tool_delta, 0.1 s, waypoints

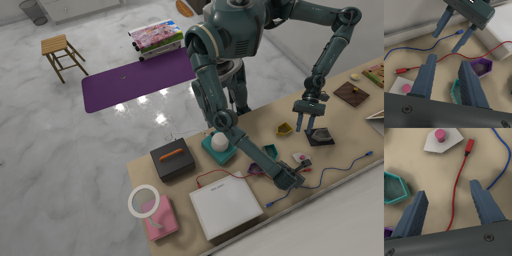R 391 861 276, 50 77 39, 66 -5 -74, 56. L 434 747 415, -25 50 -83, -96 0 28, 30. Base. Camera 962, -5 86 51, 100 6 0

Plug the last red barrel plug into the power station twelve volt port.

R509519519482507519500 L500500501 B500500500
